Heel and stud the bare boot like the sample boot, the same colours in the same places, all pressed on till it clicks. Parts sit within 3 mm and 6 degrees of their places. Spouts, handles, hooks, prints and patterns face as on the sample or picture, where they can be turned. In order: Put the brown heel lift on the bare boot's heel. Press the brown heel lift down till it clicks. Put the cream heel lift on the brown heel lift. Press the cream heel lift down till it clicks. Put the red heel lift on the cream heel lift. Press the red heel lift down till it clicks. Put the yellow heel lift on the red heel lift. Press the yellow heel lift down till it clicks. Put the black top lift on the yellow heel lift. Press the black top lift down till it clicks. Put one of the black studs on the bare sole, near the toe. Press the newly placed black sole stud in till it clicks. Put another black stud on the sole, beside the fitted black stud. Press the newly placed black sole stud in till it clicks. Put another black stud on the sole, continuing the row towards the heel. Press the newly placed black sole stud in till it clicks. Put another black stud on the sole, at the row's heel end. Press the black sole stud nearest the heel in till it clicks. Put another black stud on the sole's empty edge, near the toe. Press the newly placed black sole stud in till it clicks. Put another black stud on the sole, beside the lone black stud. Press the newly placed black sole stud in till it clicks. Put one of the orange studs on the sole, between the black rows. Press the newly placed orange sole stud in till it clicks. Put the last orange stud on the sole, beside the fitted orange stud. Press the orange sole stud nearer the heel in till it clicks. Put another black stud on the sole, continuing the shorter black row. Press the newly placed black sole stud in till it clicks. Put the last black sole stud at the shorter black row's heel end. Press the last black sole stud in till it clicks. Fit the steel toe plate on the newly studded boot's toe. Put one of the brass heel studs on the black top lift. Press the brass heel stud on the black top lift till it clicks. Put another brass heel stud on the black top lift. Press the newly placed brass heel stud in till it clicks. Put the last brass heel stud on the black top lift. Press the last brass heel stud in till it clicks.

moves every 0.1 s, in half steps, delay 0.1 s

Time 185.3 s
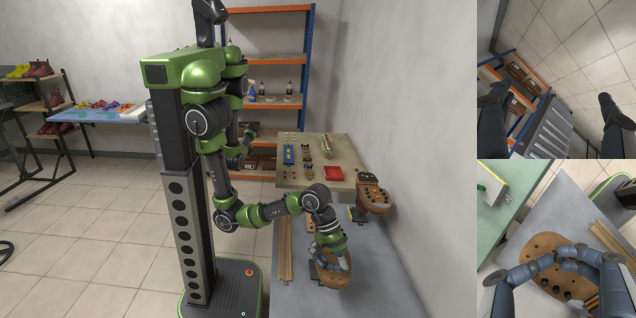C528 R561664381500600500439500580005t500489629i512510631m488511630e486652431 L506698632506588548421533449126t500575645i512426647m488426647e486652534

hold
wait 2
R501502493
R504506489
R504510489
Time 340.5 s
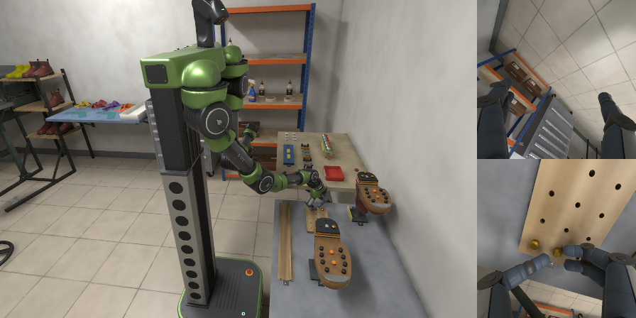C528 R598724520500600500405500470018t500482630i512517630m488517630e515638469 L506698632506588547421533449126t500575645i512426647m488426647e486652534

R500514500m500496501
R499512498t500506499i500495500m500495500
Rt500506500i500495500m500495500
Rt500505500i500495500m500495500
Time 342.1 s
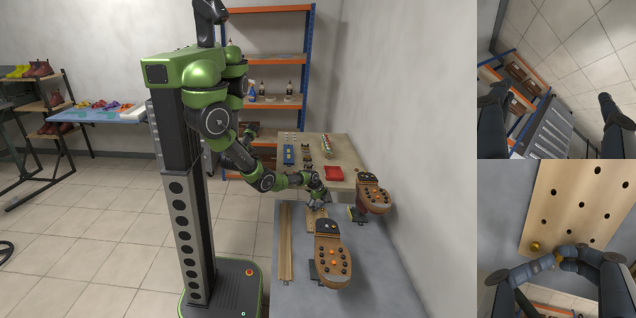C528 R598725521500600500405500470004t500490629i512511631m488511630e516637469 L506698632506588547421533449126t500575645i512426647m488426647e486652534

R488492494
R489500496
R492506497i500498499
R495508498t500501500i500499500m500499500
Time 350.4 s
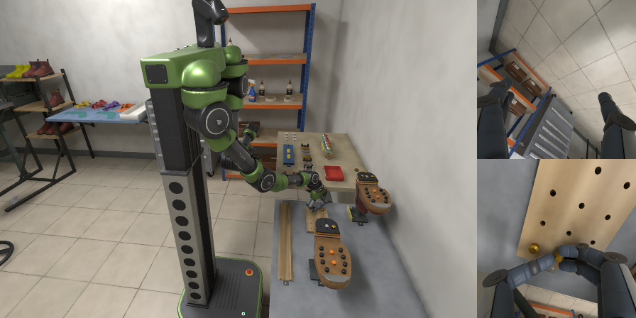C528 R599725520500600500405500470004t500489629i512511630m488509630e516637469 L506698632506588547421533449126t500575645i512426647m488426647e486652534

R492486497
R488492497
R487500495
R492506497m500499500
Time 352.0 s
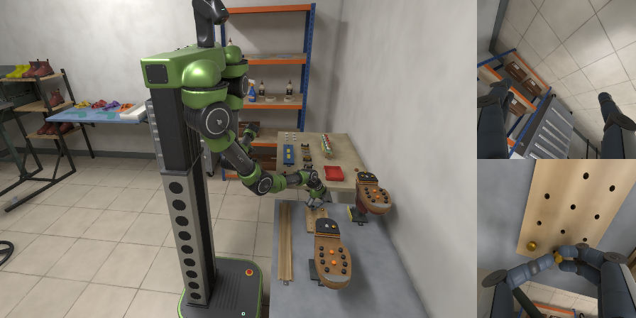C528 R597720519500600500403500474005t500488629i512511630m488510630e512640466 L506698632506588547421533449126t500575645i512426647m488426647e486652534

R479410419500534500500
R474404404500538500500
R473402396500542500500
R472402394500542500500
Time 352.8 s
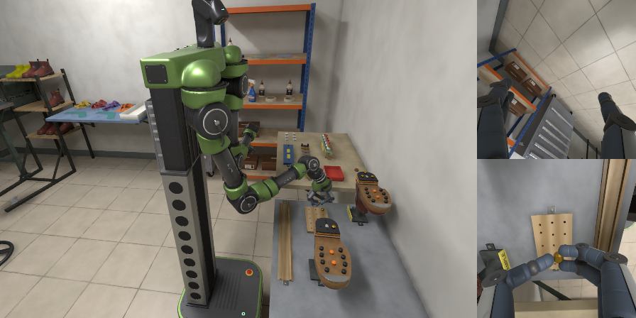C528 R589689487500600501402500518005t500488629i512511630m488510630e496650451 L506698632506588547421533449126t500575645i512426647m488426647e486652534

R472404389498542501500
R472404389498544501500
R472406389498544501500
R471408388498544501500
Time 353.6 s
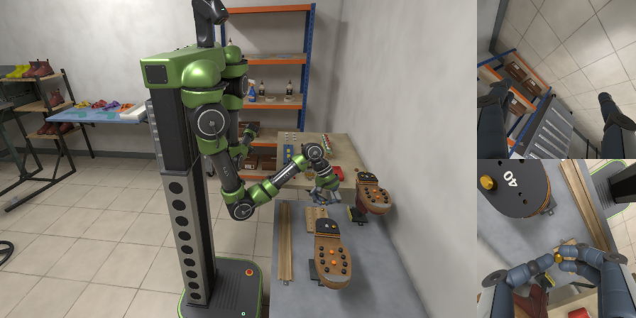C528 R580661450501600500421501561005t500488629i512511630m488510630e494651444 L506698632506588547421533449126t500575645i512426647m488426647e486652534

R475490406499530503500
R480506425498524501500
R487518453498516501500
R493524477498510501500
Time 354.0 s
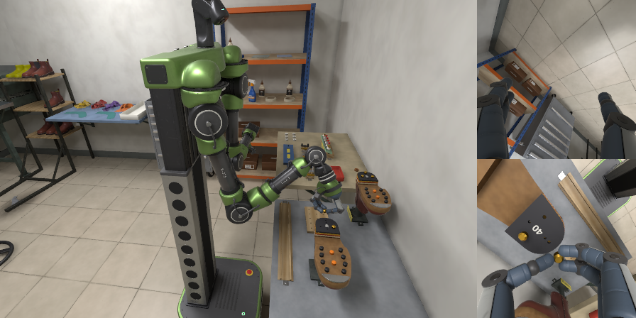C528 R577661437500600500431500572005t500488629i512511630m488510630e492651441 L506698632506588548421533449126t500575645i512426647m488426647e486652534

hold
R499512498
hold
hold
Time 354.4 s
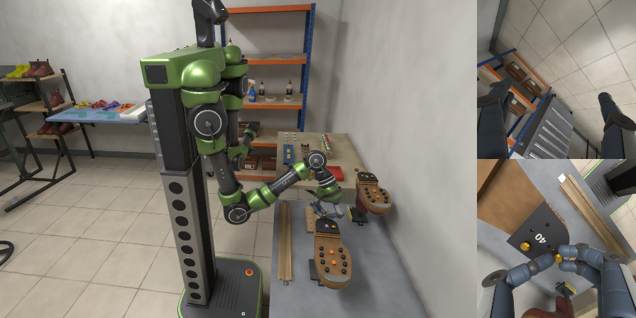C528 R577664436499600500433500574005t500488629i512511630m488510630e491652441 L506698632506588548421533449126t500575645i512426647m488426647e486652534

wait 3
R501502493i500498499
R503506488
R503508488
R501510493
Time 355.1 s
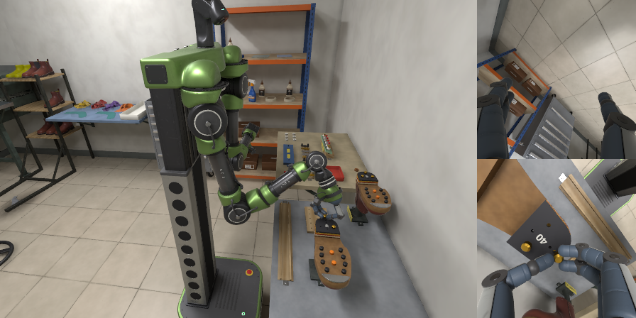C528 R577664435500600500433500574005t500488629i512511630m488510630e491652440 L506698632506588547421533449126t500575645i512426647m488426647e486652534

R498508496
R499508498
R499506498
R497506499
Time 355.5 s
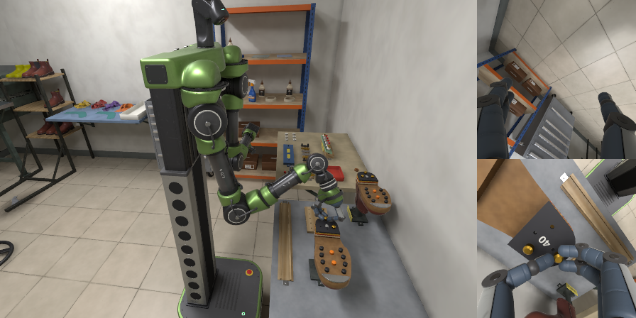C528 R578666434500600500433500574005t500488629i512511630m488510630e491652440 L506698632506588548421533449126t500575645i512426647m488426647e486652534

R497506499
hold
hold
hold
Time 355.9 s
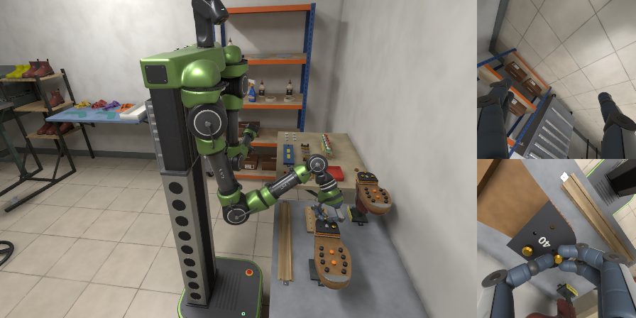C528 R578666434500600500433500574004t500488628i512510630m488509630e490652440 L506698632506588548421533449126t500575645i512426647m488426647e486652534

Rt500501500m500500501
R497502499i500499500m500500501
R497504499t500499500i500501500m500501500
Rt500498500i500503500m500502500
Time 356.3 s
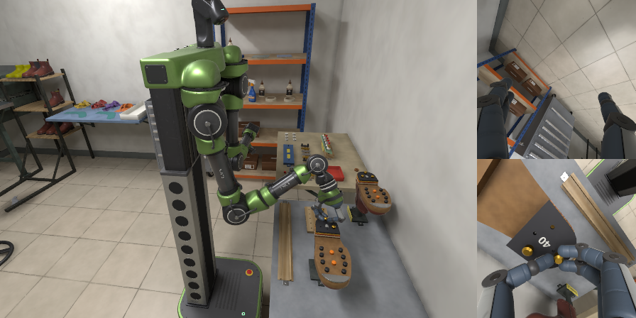C528 R578667434500600500433500574005t500488628i512510630m488510630e490652440 L506698632506588548421533449126t500575645i512426647m488426647e486652534

Rt500496500i500504500m500504499
Rt500496500i500504500m500504500
Rt500496500i500503500
Rt500496501
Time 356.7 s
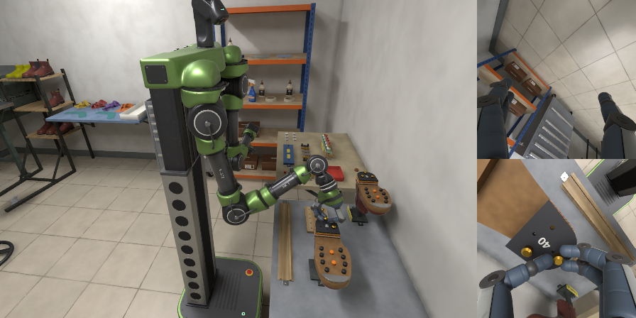C528 R578667434500600500433500574011t500486628i512514630m488513630e490652440 L506698632506588548421533449126t500575645i512426647m488426647e486652534

hold
R497498499t500497501
hold
hold
R497496499
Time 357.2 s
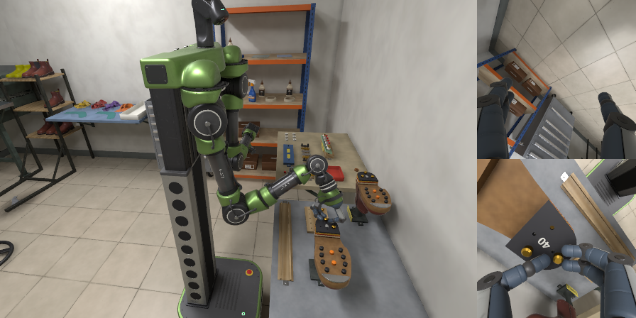C528 R577667434500600500433500574015t500482628i512515630m488514630e490652440 L506698632506588548421533449126t500575645i512426647m488426647e486652534

R497494499t500499501
R497488499502500499500t500496501i500504500m500505500
R494476505507500506500t500497501i500504501
R488466512515500513500
R481468520523500520500m500503501
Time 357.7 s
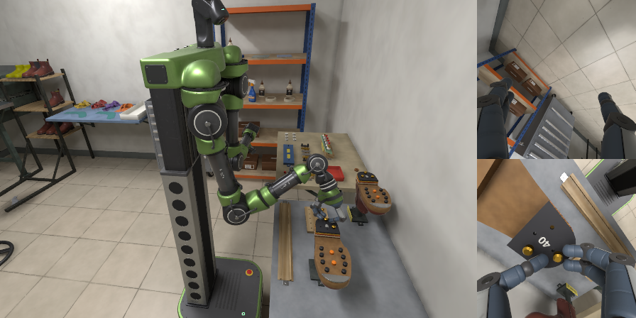C528 R577665435498600502433498574022t500479629i512518630m488518630e492651440 L506698632506588548421533449126t500575645i512426647m488426647e486652534

R476478525526500523500i500501500
R480492518523500520500
R487502510516500515500
R495508503509500509500
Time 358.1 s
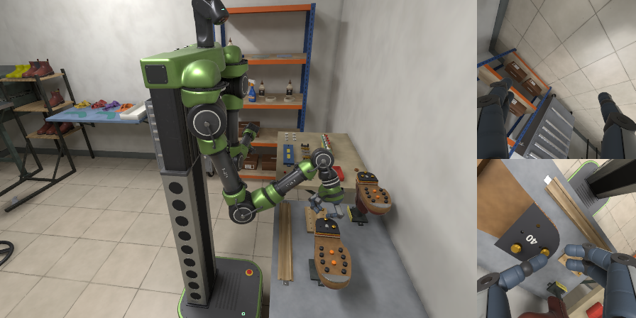C528 R574662438487598515434480572023t500479629i512519630m488520631e497650440 L506698632506588548421533449126t500575645i512426647m488426647e486652534

R497512499
R501520497503500501500
R502530495
R502538495
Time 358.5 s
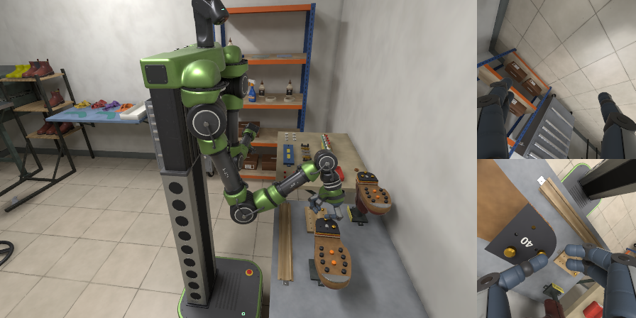C528 R574663438484597518435476572021t500481628i512519630m488520631e497650439 L506698632506588548421533449126t500575645i512426647m488426647e486652534

R502542495t500496503
R499538498t500493506
Rt500489509
Rt500486512
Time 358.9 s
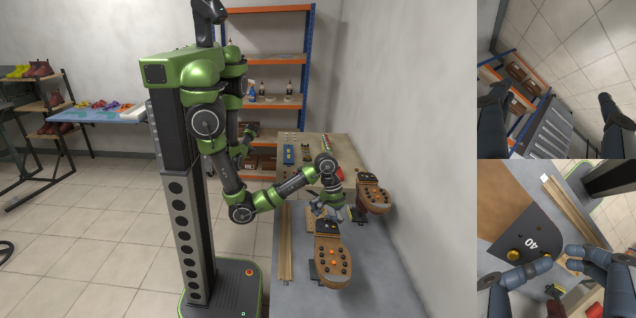C528 R575666437486597517434478572014t500488621i512519630m488520631e497650439 L506698632507588547421533449126t500575645i512426647m488426647e486652534

Rt500483513
Rt500481515
Rt500478516
R492516506t500476516
R488500508t500476515
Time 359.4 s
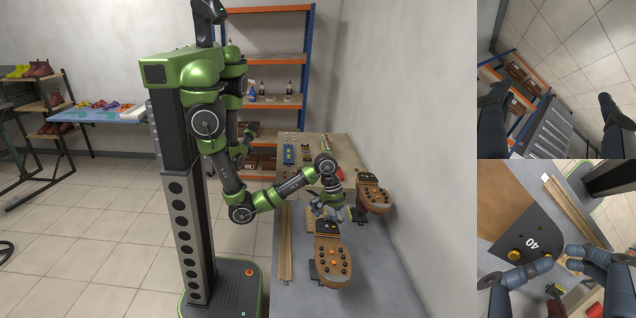C528 R575665437486598517434478572015t500488623i512519630m488520631e497650439 L505698632507588547421533449126t500575645i512426647m488426647e486652534

R489488510496500500500t500476513
R490484507484500490500t500477511
R496484511482498484500t500496503i500499500m500499500
R504482518485494487500t500505497i500498499m500498499
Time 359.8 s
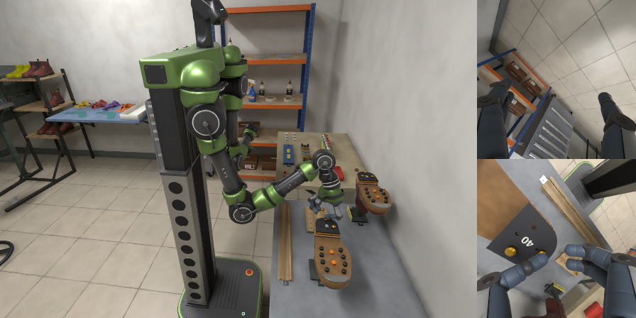C528 R574662439489599512434484573028t500474633i512519630m488520631e495651440 L506698632506588547421533449126t500575645i512426647m488426647e486653534

R514484540494488492500t500511494
R525488568497478495500m500498499
R535508592498468496500t500502499i500498501m500498500
R541530609498460496500t500501500i500500501m500499500
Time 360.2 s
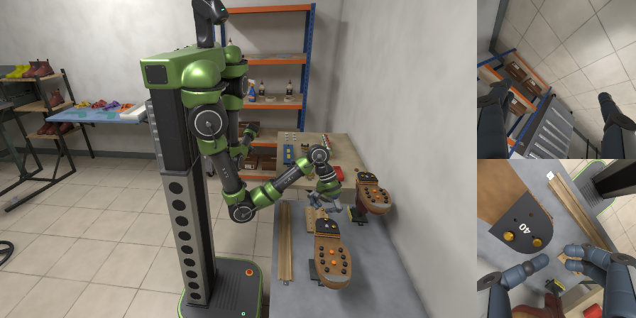C528 R577660446493600507427490568018t500483629i512518630m488518630e497650443 L506698632506588548421533449126t500575645i512426647m488426647e486652534

R543552615500456496500t500502500i500499500m500499500
R542568613500454496500t500501500
R540578607502454495500t500499500i500499500
R538584604502454495500t500499501m500500501
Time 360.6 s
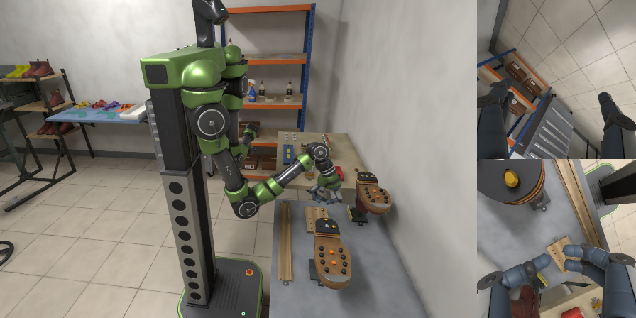C528 R584669464493600504413492548016t500484629i512517630m488517630e499649447 L506698632506588547421533449126t500575645i512426647m488426647e486652534

R539588601502454495500
R539590601502454495500
R539590601499454494500
R539590601499454494500
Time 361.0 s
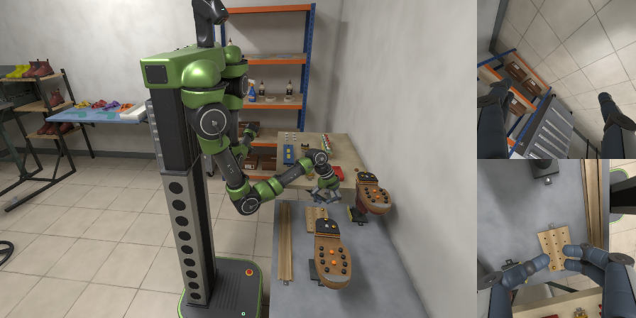C528 R591683481494600502403494524017t500483630i512516630m488517631e501648452 L506698632506588547421533449126t500575645i512426647m488426647e486652534

R539590601501454493500
R539590601502454495500
R538590599502454495500
R539588597502456495500
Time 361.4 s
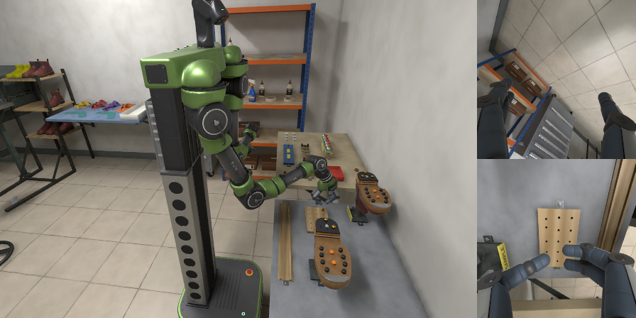C528 R598698498496600500400496497017t500483630i512516630m488517631e507645458 L506698632506588547421533449126t500575645i512426647m488426647e486652534

R536586589501458493500
R532580582502462495500
R525572566500466496500
R519562549500472496500
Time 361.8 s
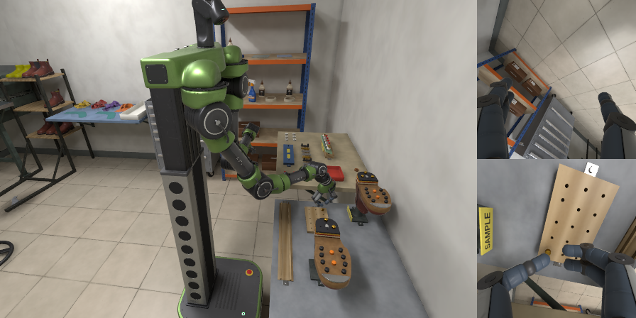C528 R604712513498600500403498474017t500483630i512516630m488517631e517638466 L506698632506588547421533449126t500575645i512426647m488426647e486652534

R512552530500478496500
R504540514501486497500
R502526504
R499514498
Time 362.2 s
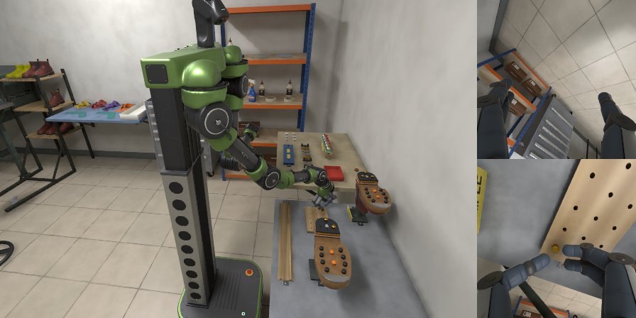C528 R606721519500600499407499463017t500483630i512516630m488517631e522633470 L506698632506588547421533449126t500575645i512426647m488426647e486652534

hold
R498500496502500499500
R499498498
hold
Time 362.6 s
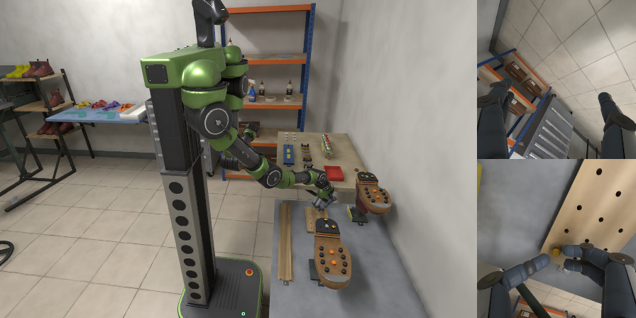C528 R606722519500600500407500462017t500483630i512516630m488517631e522633470 L506698632506588547421533449126t500575645i512426647m488426647e486652534

hold
R503506501
R505512502
R505516502
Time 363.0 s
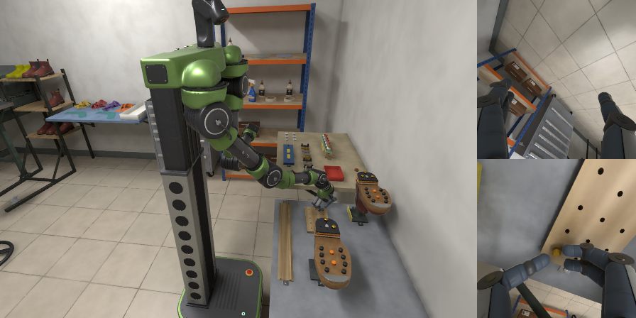C528 R607723519500600500407500462017t500483630i512516630m488517631e524631471 L506698632506588547421533449126t500575645i512426647m488426647e486652534

R502516499t500504500i500496501m500495500
R499514498t500505500
R496512497t500505500i500495500m500494500
Rt500505500i500494500m500494500
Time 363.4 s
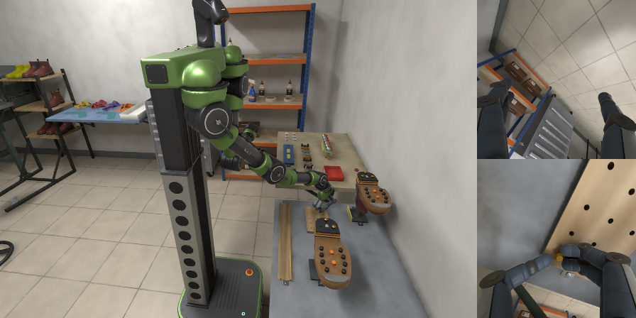C528 R608726519500600500407500462010t500486630i512513631m488513631e526629472 L506698632506588547421533449126t500575645i512426647m488426647e486652534

Rt500505500i500494499m500494499
Rt500505500i500500499m500500499
Rt500501499i500499498m500498498
Ri500498498
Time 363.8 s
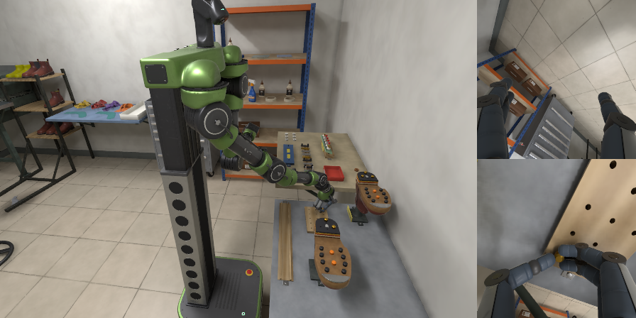C528 R608726519501600500407501462004t500490629i512512631m488511631e527628473 L506698632506588547421533449126t500575645i512426647m488426647e486652534

hold
Ri500497499m500497499
Rt500501500
hold
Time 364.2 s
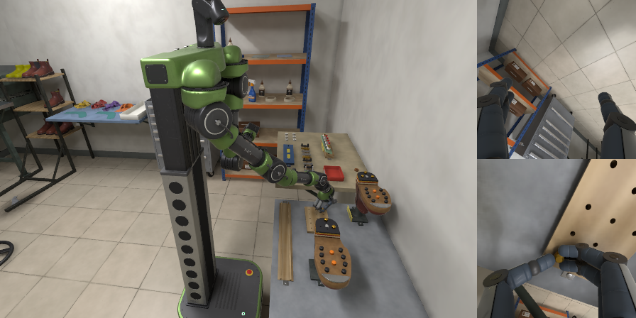C528 R608726519500600500407500462004t500489628i512511630m488510630e527628473 L506698632506588547421533449126t500575645i512426647m488426647e486652534

R496502497
hold
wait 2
R496496497
R496490497
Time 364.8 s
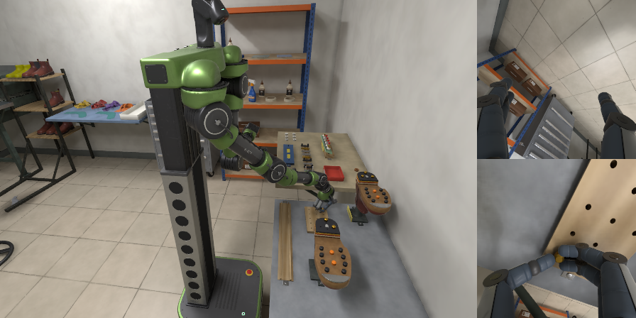C528 R608726519500600500407500462004t500489628i512511630m488510631e527628473 L506698632506588547421533449126t500575645i512426647m488426647e486652534

R496484497
R496482497
R491486495
R486492493
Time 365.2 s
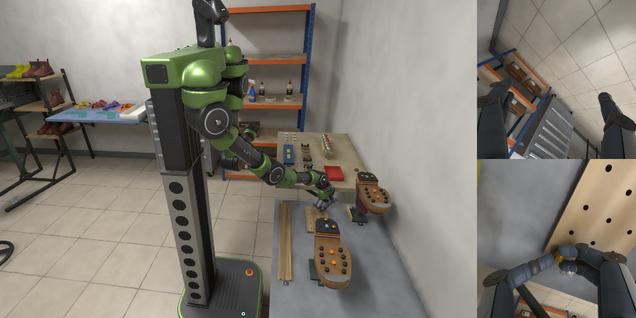C528 R607724519500600500407500462004t500489629i512511631m488510631e525631471 L506698632506588547421533449126t500575645i512426647m488426647e486652534

R487500495
R492506497i500499499m500499499
R497508499t500501500i500499500m500499500
Rt500499500i500501500m500501500
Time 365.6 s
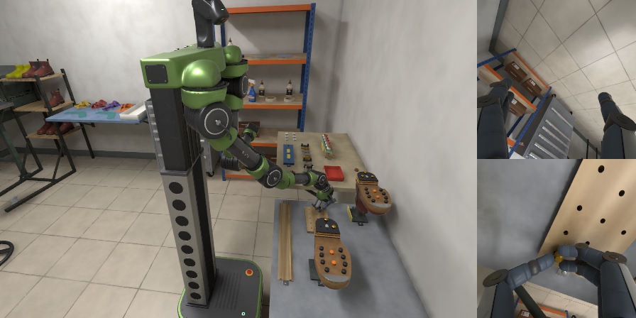C528 R606725519500600500407500462005t500489629i512511631m488510631e523632470 L506698632506588547421533449126t500575645i512426647m488426647e486652534

hold
R496502497
Rm500496500
Rm500495500
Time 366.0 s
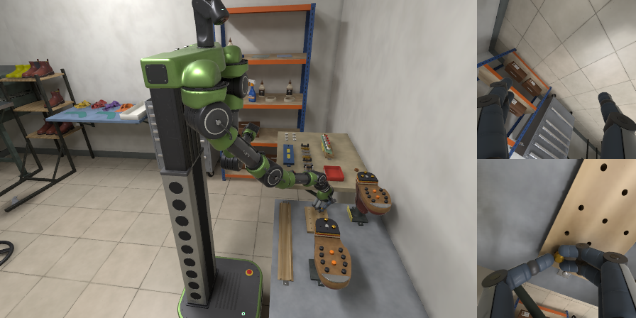C528 R606725519500600500407500462006t500488629i512511630m488510630e524632471 L506698632506588547421533449126t500575645i512426647m488426647e486652534

hold
Rm500498500
Rt500502499i500499499m500499499
Ri500498499
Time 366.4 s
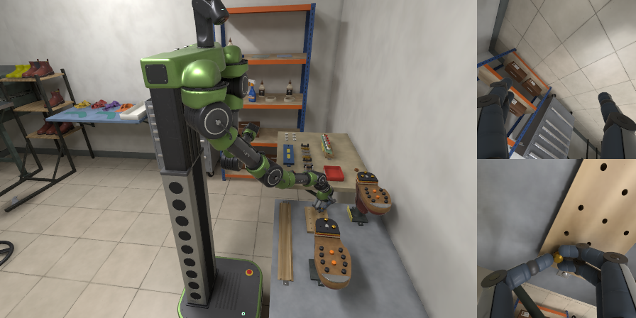C528 R606725519500600500407500462005t500487629i512511630m488508631e524632471 L506698632506588547421533449126t500575645i512426647m488426647e486652534

hold
Rt500502499
Ri500499500
hold
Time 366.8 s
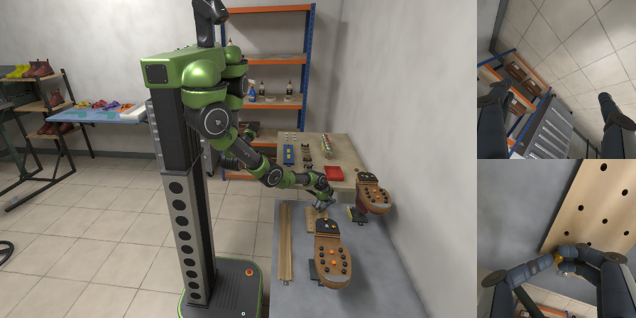C528 R606725519500600500407500462005t500488629i512511630m488508630e524632471 L506698632506588547421533449126t500575645i512426647m488426647e486652534

hold
R498480496500502500500
R496462491500506500500
R487436473500516500500
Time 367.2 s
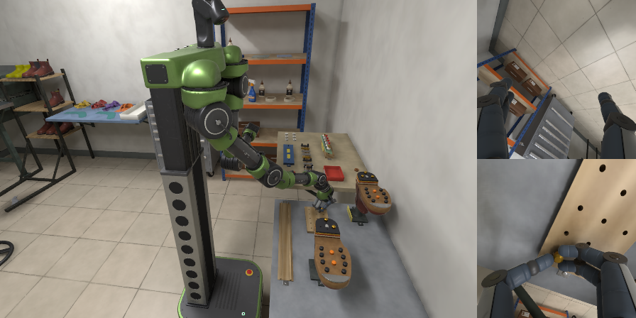C528 R606723518500600500407500463005t500488629i512511630m488508630e522633470 L506698632506588547421533449126t500575645i512426647m488426647e486652534

R477420451500526500500
R468408427500534500500
R462402410500538500500
R457402401500540500500
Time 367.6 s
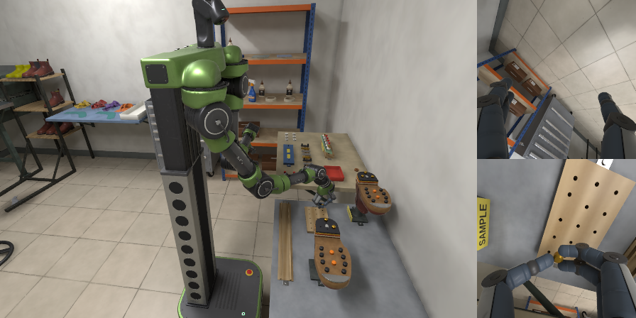C528 R602709508500600500402500479005t500488629i512511630m488508630e511642461 L506698632506588547421533449126t500575645i512426647m488426647e486652534

R458402398500542500500
R456402399498542501500
R458402398498542501500
R456402397498542501500
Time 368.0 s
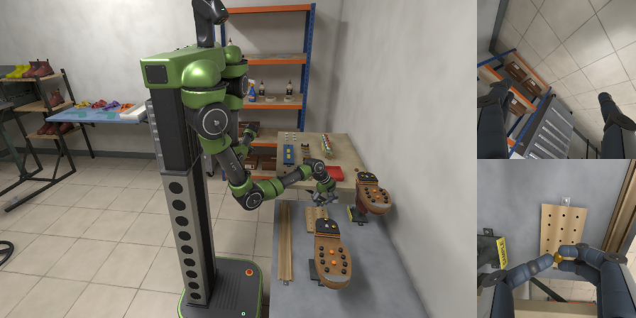C528 R595693492501600500400501502005t500488629i512511630m488508630e501648453 L506698632506588547421533449126t500575645i512426647m488426647e486652534

R457404396498542501500
R457404396499542503500
R457404396501542502500
R457406394501542502500
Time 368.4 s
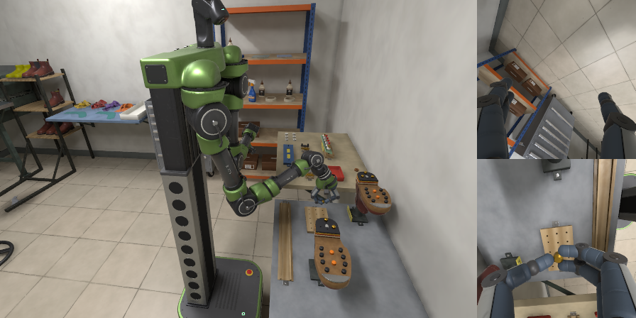C528 R588677475500600500403500526005t500488629i512511630m488508630e496650448 L506698632506588547421533449126t500575645i512426647m488426647e486652534

R456410393498542501500
R453418387498542501500
R451430382498540501500
R450446375498540501500
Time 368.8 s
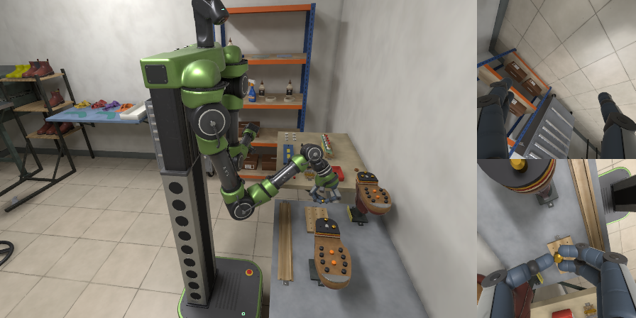C528 R581664457501600501412500548005t500488629i512511630m488508630e493651445 L506698632506588547421533449126t500575645i512426647m488426647e486652534

R449464374498540501500
R452482379499538503500
R455494391498534501500
R462506410498528501500
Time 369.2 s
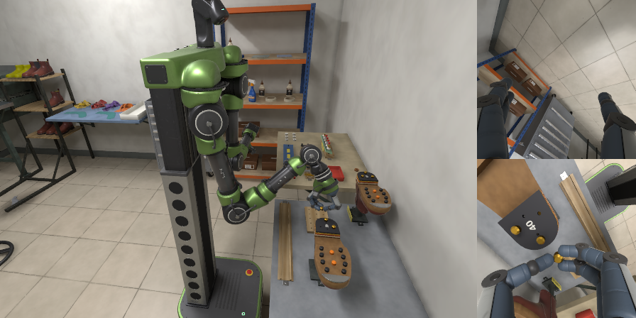C528 R573659437500600501425500566005t500488629i512511630m488508630e489652441 L506698632506588548421533449126t500575645i512426647m488426647e486652534

R470512428498522501500
R480520454498516501500
R489522477500510500500
R494518492
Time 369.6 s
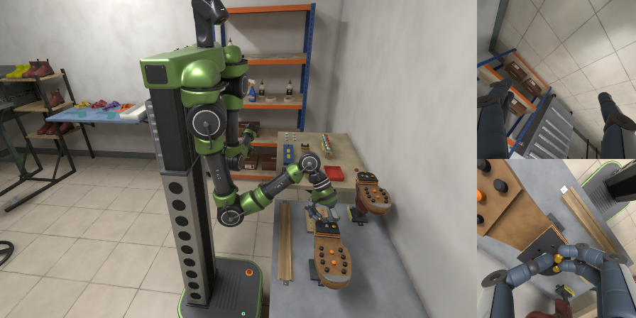C528 R570662428500600500432500573005t500488629i512511630m488508630e485653439 L506698632506588548421533449126t500575645i512426647m488426647e486652534

hold
hold
R498500501
hold
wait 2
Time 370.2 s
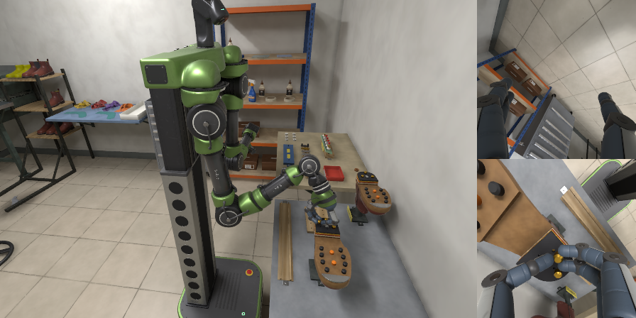C528 R569664428500600500433500574005t500488629i512511630m488508630e484653439 L506698632506588548421533449126t500575645i512426647m488426647e486652534

R503504492
R505508487
R505510487
R503508492
R501508497
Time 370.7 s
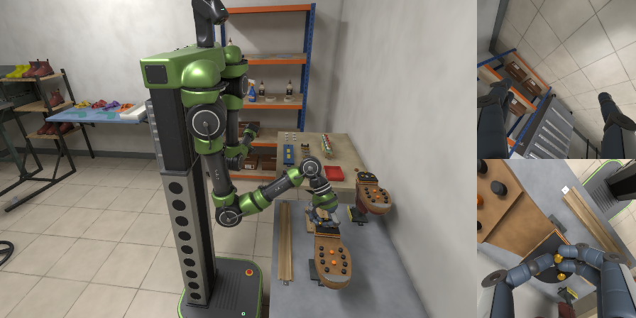C528 R570665426500600500433500574005t500488629i512511630m488508630e484653439 L506698632506588548421533449126t500575645i512426647m488426647e486652534

R497506499
R497506499
R497506499
R497506499
